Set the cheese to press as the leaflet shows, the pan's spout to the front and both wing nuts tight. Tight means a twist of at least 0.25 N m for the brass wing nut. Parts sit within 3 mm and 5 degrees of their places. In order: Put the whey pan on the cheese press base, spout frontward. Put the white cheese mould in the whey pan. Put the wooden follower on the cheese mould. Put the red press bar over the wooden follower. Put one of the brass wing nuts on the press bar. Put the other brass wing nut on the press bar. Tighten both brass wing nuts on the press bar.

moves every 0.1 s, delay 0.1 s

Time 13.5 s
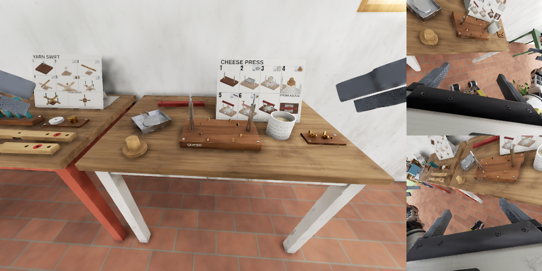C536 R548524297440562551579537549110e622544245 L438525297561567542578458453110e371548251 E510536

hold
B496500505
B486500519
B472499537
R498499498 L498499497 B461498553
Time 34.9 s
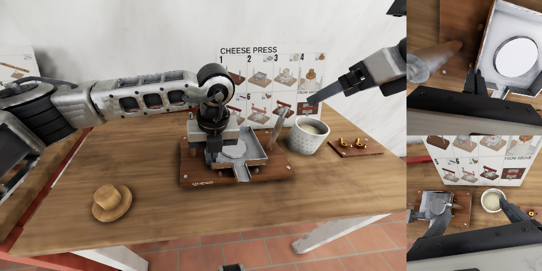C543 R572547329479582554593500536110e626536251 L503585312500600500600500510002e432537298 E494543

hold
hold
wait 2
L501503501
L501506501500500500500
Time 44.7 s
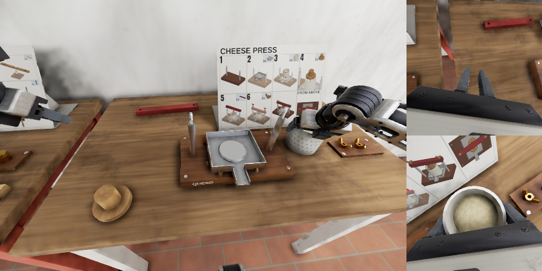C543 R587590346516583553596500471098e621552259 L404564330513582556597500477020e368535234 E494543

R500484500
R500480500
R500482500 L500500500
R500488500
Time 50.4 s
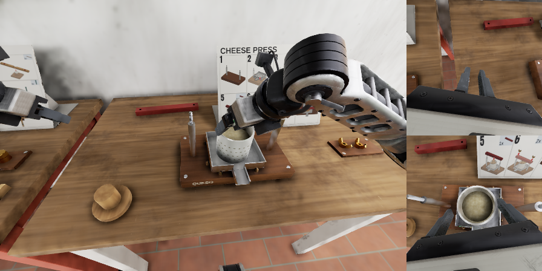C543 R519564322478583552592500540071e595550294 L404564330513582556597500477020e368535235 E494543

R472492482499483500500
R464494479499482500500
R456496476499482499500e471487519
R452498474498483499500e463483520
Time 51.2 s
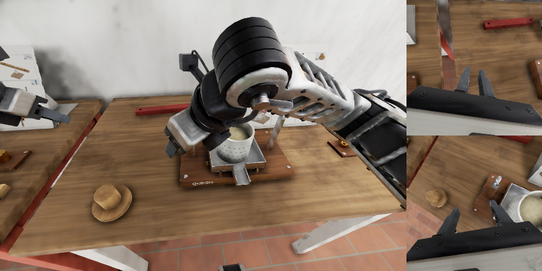C543 R482563303461585536568500574070e565545307 L404564330513582556597500477020e368535235 E494543

R449513480499493499500
R449516482500492500500
R449519483501490502500
R451522484501488503500
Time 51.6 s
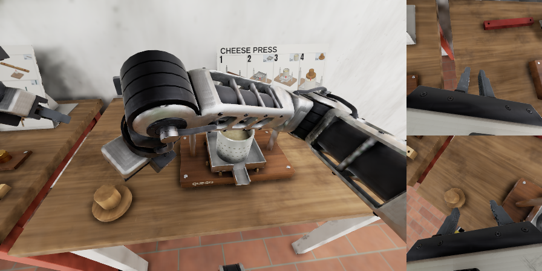C543 R460570295458585531558499581070e545546308 L404564330513582556597500477020e368535235 E494543

R455524485502487504500
R463522486503489505500
R473518489502493505500
R484511494501496504500
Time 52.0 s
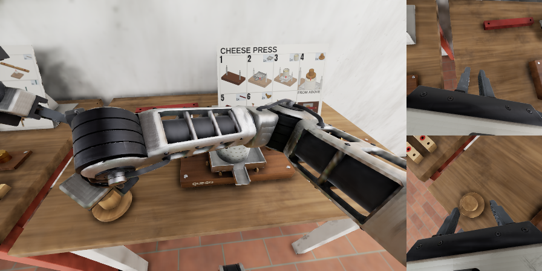C543 R444579289449582526545500589070e535551305 L404564330513582556597500477020e369535235 E494543

R494505498
hold
hold
hold
hold
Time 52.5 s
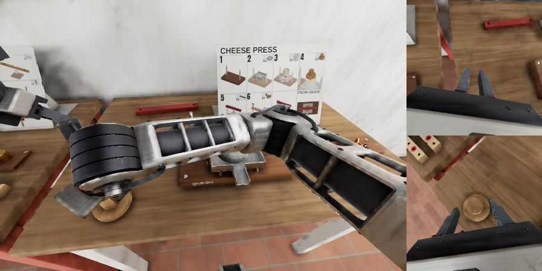C543 R443580289447581526544500590070e535552305 L404564330513582556597500477020e368535235 E494543

R497509501
R494518502
R492523503
R492523503
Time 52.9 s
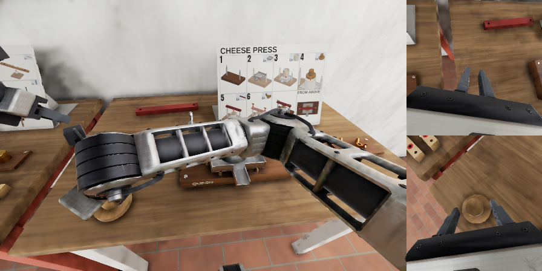C543 R441586289447581526544500590070e534555304 L404564330513582556597500477020e368535234 E494543

R493519503
R495514502
R497507502
hold
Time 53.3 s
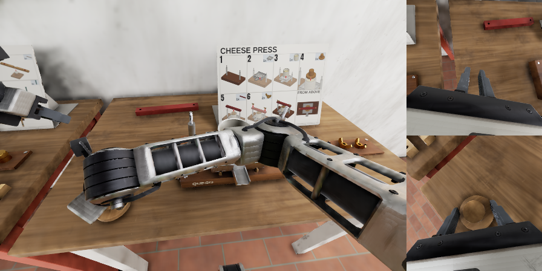C543 R438592290447581526544500590070e534558303 L404564330513582556597500477020e368535234 E494543

hold
R500500500500500500460
R500500500500500500460
R500500500500500500460
R500500500500500500490
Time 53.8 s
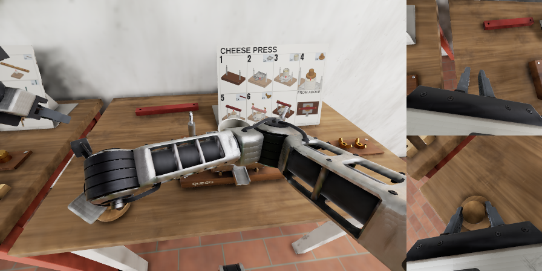C543 R438592290447581526544500590042e533558303 L404564330513582556597500477020e368535234 E494543

R500499500500500500490
R500492500500500500490
R500485500
R500482500
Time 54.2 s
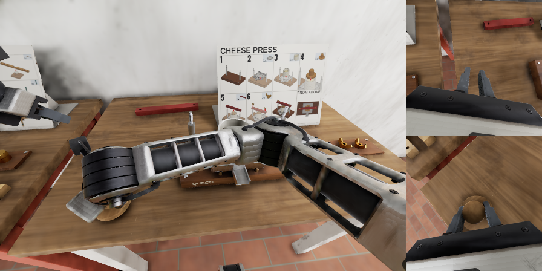C543 R438589290447581526544500590042e533557303 L404564330513582556597500477020e368535234 E494543

R500483500
R500490500
hold
hold
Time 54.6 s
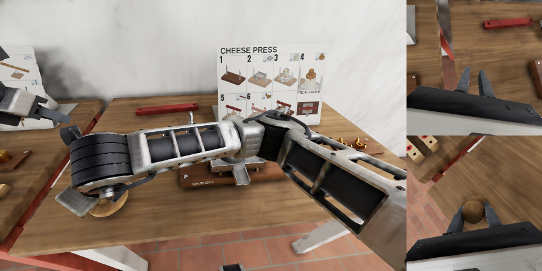C543 R438585291447581526544500590042e532554303 L404564330513582556597500477020e368535234 E494543

hold
R502489501
R506478504500502500500
R517470510500505500500
R527468517500508500500
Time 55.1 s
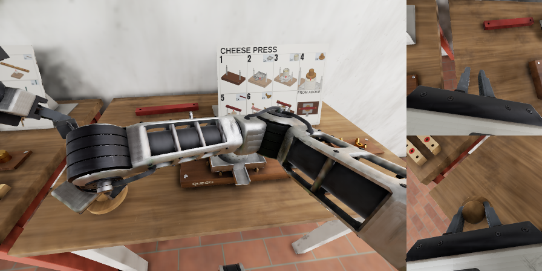C543 R440579292448581527546500589042e534551305 L404564330513582556597500477020e368535234 E494543

R537469520500510500500
R544474519500510500500
R549478516500510500500
R551482514500510499500
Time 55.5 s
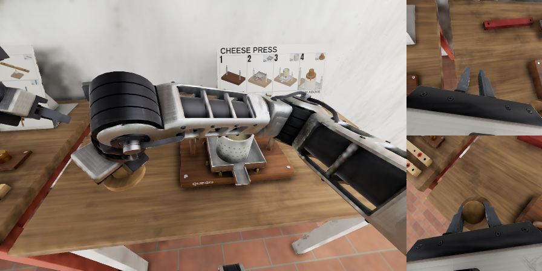C543 R456567299452581534557500582042e548546308 L404564330514582556597500477020e368535234 E494543

R552484512500509499500
R553486510500509500500
R555487509500509500500
R555488509500510499500e549489492
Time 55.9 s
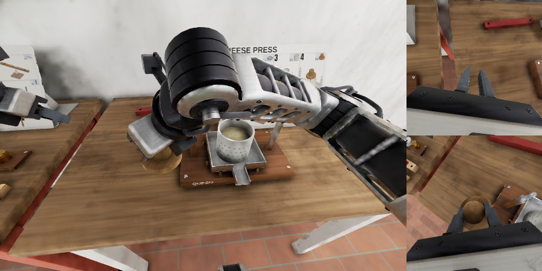C543 R479560304456580540568501573042e566544307 L404564330514582556597500477020e368535234 E494543

R553489514500512499500e550482488
R552490519500515499500e547487485
R548493526499517500500e541495483
R543497531499518500500
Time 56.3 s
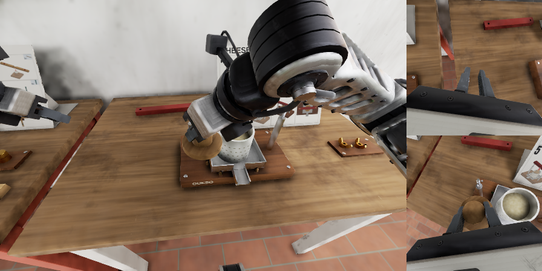C543 R501555311465581547580500559042e586539301 L404564330514582556597500477020e368534234 E494543

R538502535500518500500
R533506535501516499500
R525508528500512499500
R517508519500508500500
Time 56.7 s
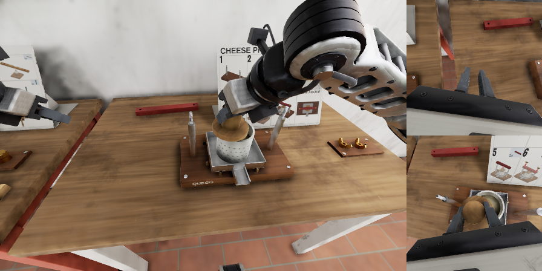C543 R516556325478581554592500538042e595541296 L404564330513582556597500477020e368535234 E494543

R509504510
R503501503
hold
hold
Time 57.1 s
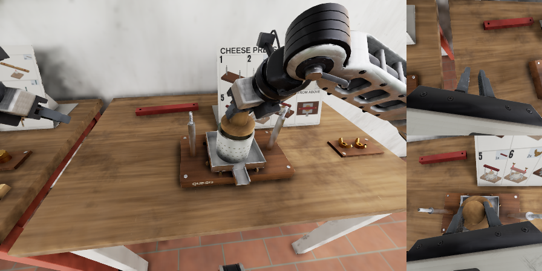C543 R520558328480581555594500534042e597542294 L404564330513582556597500477020e368535234 E494543

hold
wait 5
R499503499
R499507499
R499510500
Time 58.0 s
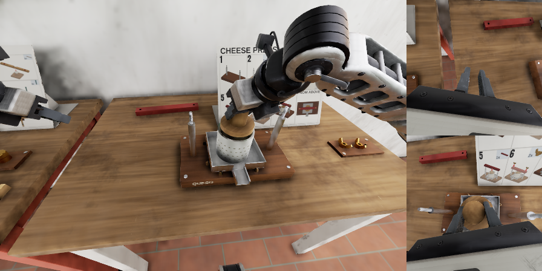C543 R519559328480581555594500534042e597543294 L404564330513582556597500477020e368535235 E494543

R500511500
R500513500
R500515499
R500514500
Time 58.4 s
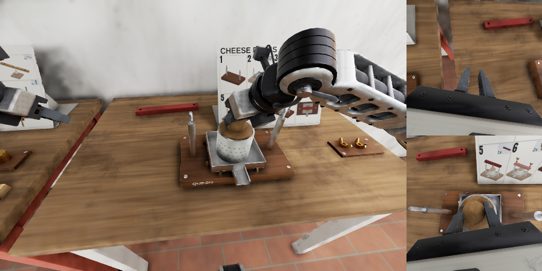C543 R519565328480581555594500534042e598545293 L404564330513582556597500477020e368535234 E494543

R500511500
R500506500
hold
hold
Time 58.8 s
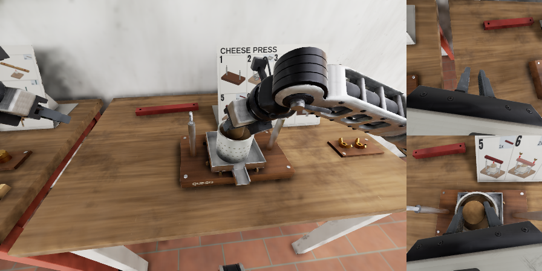C543 R519568328480581555594500534042e598547293 L404564330513582556597500477020e368535235 E494543

hold
hold
R500501500500500500514
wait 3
R501495498
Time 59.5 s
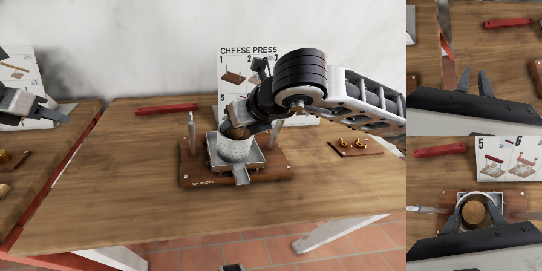C543 R519568328480581555594500534056e598547293 L404564330513582556597500477020e368535235 E494543

R502487495
R503480492
R503477491
R507478492500501500500
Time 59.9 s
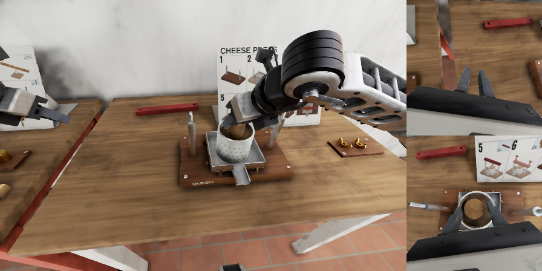C543 R520561325480581555594500534056e598543293 L404564330513582556597500477020e368535235 E494543

R513482496500502500500
R523483500500504500500
R533480502500507500500
R538479503499510500500
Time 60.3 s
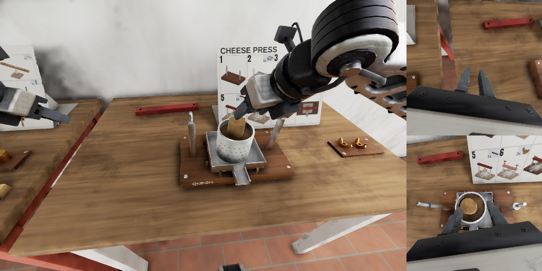C543 R529553324483581556596500528056e604539289 L404564330513582556597500477020e368535234 E494543

R538481504499512499500
R531486503499512499500e513488487
R521492502499510500500e509488491
R511497502499506500500
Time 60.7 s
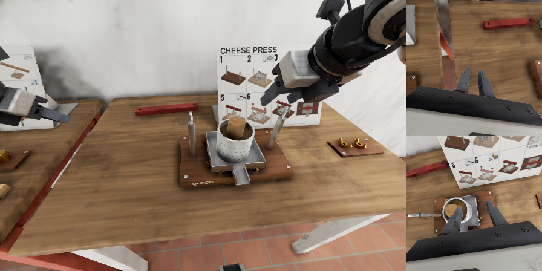C543 R542547326493582557599500512056e610535283 L404564330513582556597500477020e368535235 E494543

hold
R501500500
hold
hold
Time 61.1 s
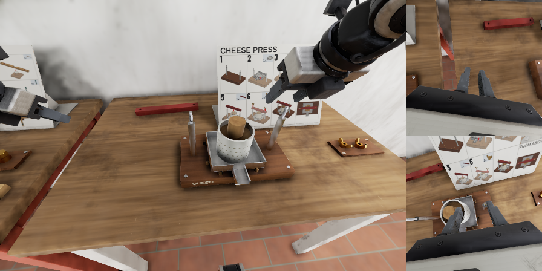C543 R543546326494582557599500510056e610534283 L404564330513582556597500477020e368535235 E494543

B499500497
B500500487
B501500472
L501500501 B501500457
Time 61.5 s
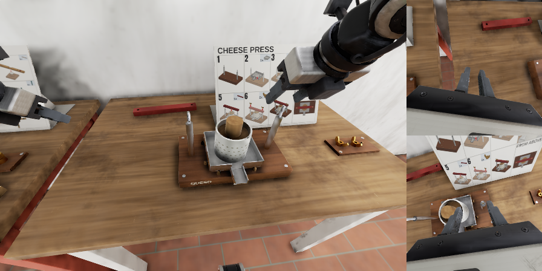C543 R543546326494582557599500510056e610534283 L404564330513582556597500477020e369535235 E494543

R501500500 B501500445
B502500436
R501500500 L501500501 B502500429
B502500426
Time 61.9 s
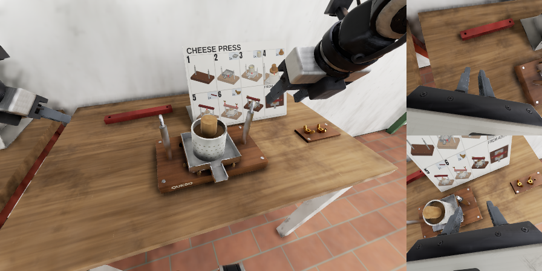C543 R544546326494582557599500510056e610534282 L404564330514582556597500477020e369535235 E494543

R501500500500501500500 B502500426
B502500430
B502500436
B502500446
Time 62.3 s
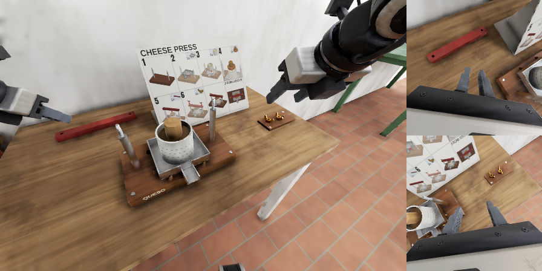C543 R544546326494582557600500510056e610534283 L404564330513582556597500477020e369535235 E494543

R499500500 B501500458
L499500499 B501500472
B500500487
R499500500500499500500 L498500499
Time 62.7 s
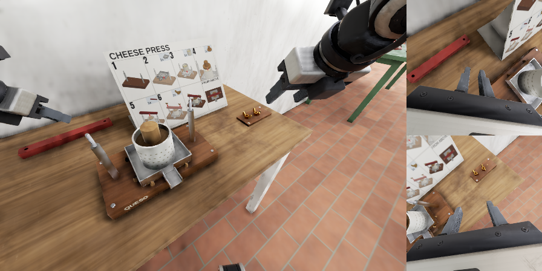C543 R543546326494582557600500510056e610534283 L404564330513582556597500477020e368535235 E494543

hold
hold
hold
hold
E512498
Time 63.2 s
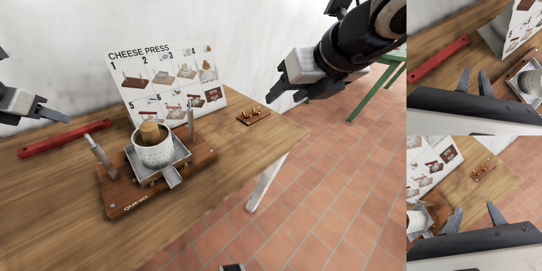C543 R543546326494582557599500511056e610534283 L404564330513582556597500477020e368535235 E494543

E531495
E547493
E545494
hold
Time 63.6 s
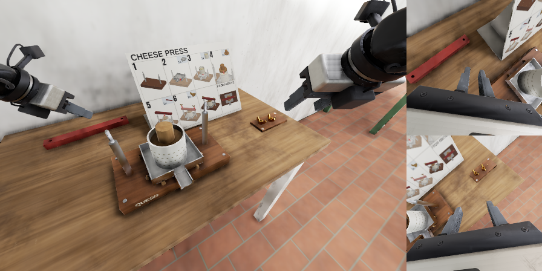C541 R558547318502582557600500496056e617535265 L420564343522582553593500463020e371535254 E503541

hold
hold
hold
hold
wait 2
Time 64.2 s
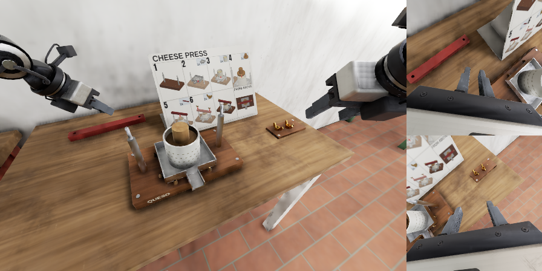C541 R562547315505582557600500491056e619535259 L426564346524582552591500458020e373535260 E506541

L495505505500504500538
L488510510501508500500
L481517516501512499500
L476521520501515499500
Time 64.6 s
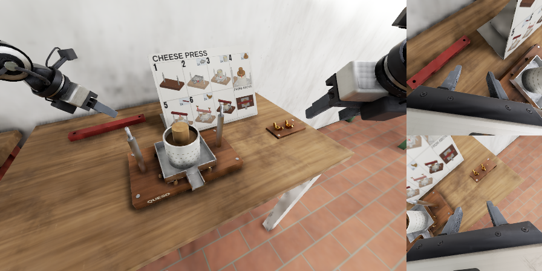C541 R562547315505582557600500491056e619535259 L421568350530581550586500449058e372536260 E506541

L473524523501518499500
L472525523502519500500
L472525523502519500500
L472525523501519500500
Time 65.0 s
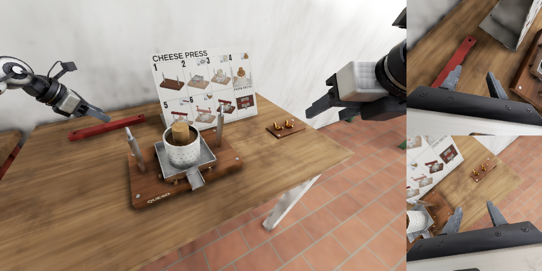C541 R562547315505582557600500491056e619535259 L410579360543580541569499428058e375539266 E506541

L473523522501518499500
L475521520501516499500
L480518516501512500500
L485513511501509500500
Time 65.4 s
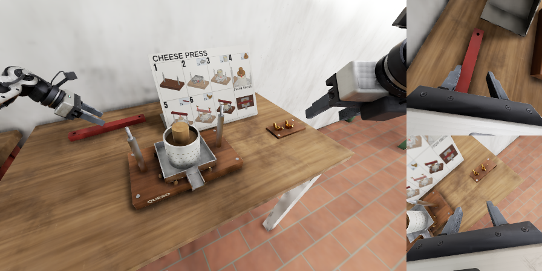C541 R562547315505582557600500491056e619535259 L400588368554579530550499414058e385544281 E506541

L491506506
L497501502501501501500
L499500501
hold
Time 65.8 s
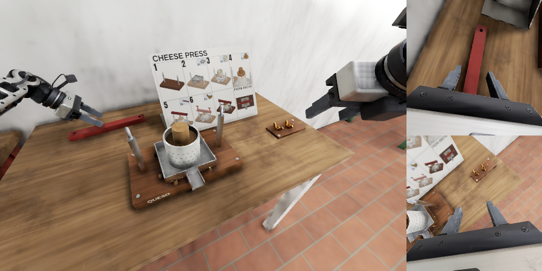C541 R562547315505582557600500491056e619535259 L398589370555579529547500412058e388544284 E506541

hold
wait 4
L499500500
hold
hold
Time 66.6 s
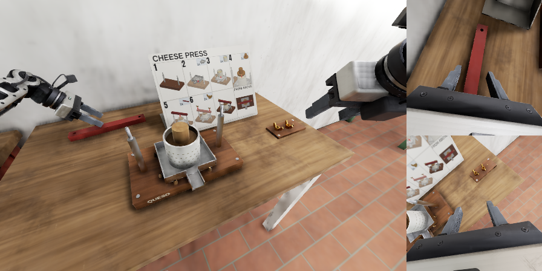C541 R562547315505582557600500491056e619535259 L397589370554579529547500412058e388544284 E506541

hold
L503506501499501500500
L505513501
L507518502
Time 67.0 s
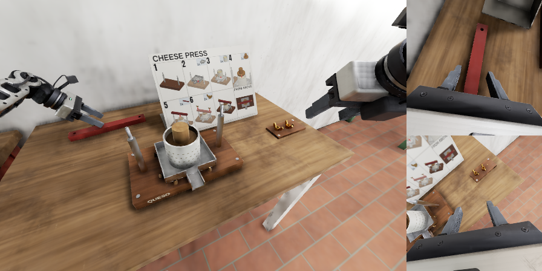C541 R562547315505582557600500491056e619535259 L399592370555579528546499411058e389545286 E506541

L507517503
L506514503
L504510502
L502505501
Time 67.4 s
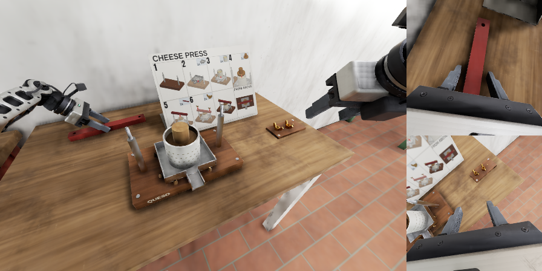C541 R562547315505582557600500491056e619535259 L401598371555579528546499411058e391548287 E506541

hold
hold
L499500500500500500460
L500500500500500500460
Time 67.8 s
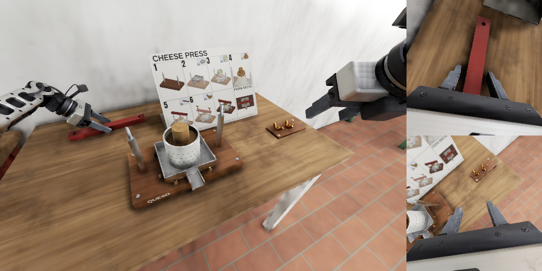C541 R562547315505582557600500491056e619535259 L401598371555579528546499411049e391548287 E506541

L500500500500500500460
L500500500500500500490
L499499500500500500490
L500492500500500500490
L500484500
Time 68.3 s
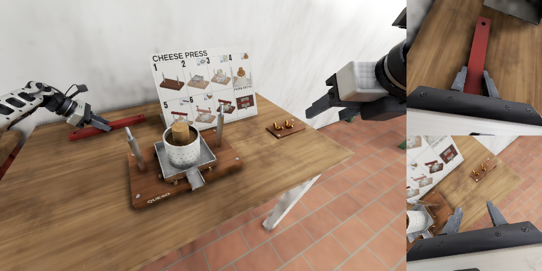C541 R562547315505582557600500491056e619535259 L401598371555579528546499411033e391548287 E506541

L500481500
L500483500
L501490500
hold
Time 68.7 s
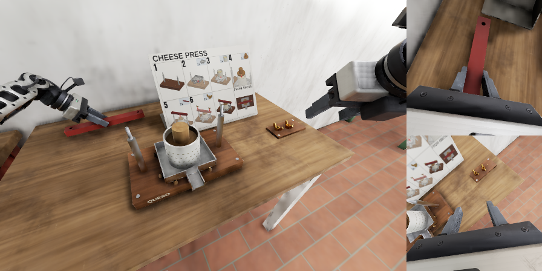C541 R562547315505582557600500491056e619535259 L401591371555579528546500411033e390545286 E506541

hold
hold
L502490496
L505481491
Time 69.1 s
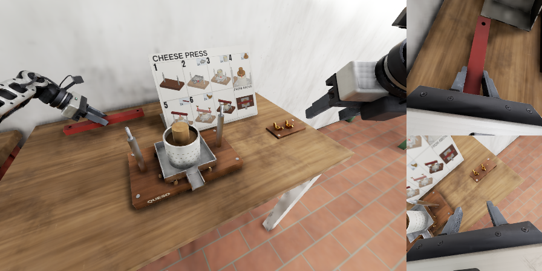C541 R562547315505582557600500491056e619535259 L402590371555579528546499411033e389545285 E506541

L512474482500501500500
L520473473500502500500
L526473467
L530474465500502499500
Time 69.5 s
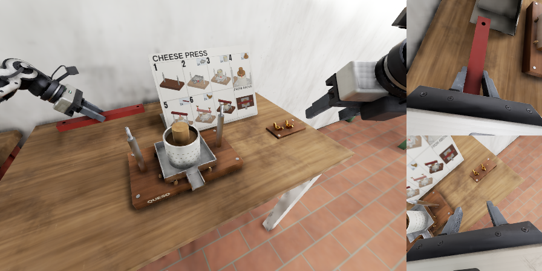C541 R562547315505582557600500491056e619535259 L409579361554579528545500411033e379541273 E506541

L534475466
L537476468500502499500
L540476472500502499500
L542477476
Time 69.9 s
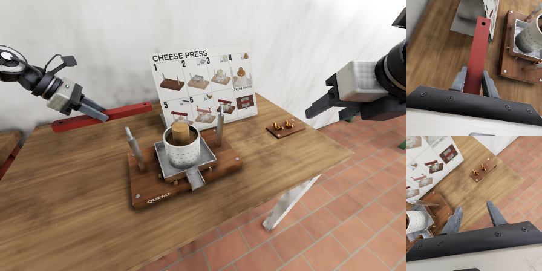C541 R562547315505582557600500491056e619535259 L424568347555579527543500410033e374538264 E506541

L544477480e500493501
L545477483500502499500e502493507
L546478485
L546479486
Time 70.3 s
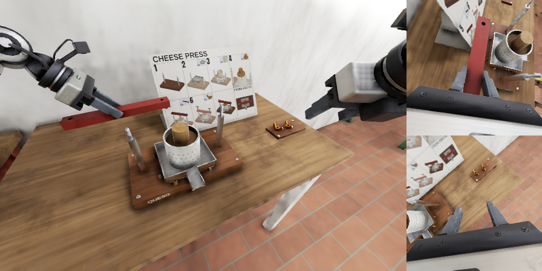C541 R562547315505582557600500491056e619535259 L443559339556579525541500409033e375536267 E506541

L547479486
L547479486
L547482485
L547484484
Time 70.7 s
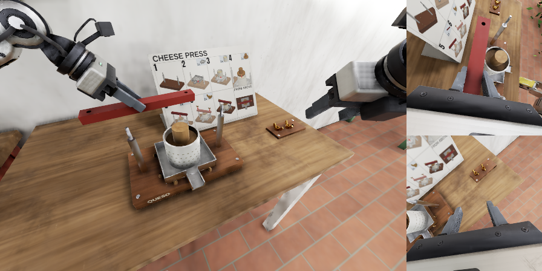C541 R562547315505582557600500491056e619535259 L463551333556579525542500409033e381534276 E506541

L545489482
L541494482e517490520
L532500485
L522502489
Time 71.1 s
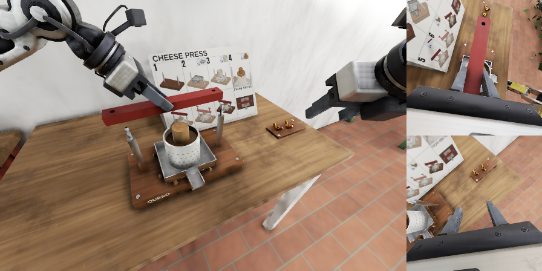C541 R562547315505582557600500491056e619535259 L480548326556579526542500409033e387530285 E506541

L510502494
L503500498
L500500500
hold
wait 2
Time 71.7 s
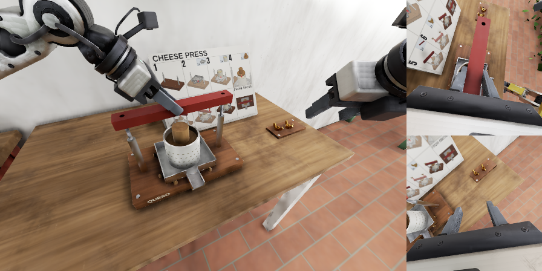C541 R562547315505582557600500491056e619535259 L483549325556579525541500409033e389531286 E506541

L500502499
L500505498501501501500
L500506499
L500506500
L500506500
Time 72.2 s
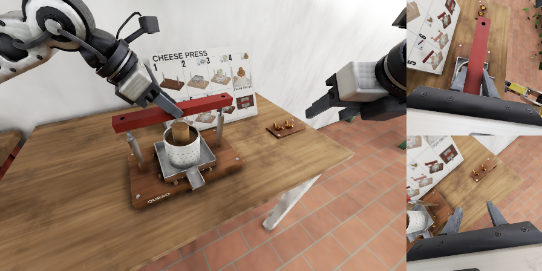C541 R562547315505582557600500491056e619535259 L483551325556579525541501409033e388531286 E506541

L499506500
hold
L500501500
hold
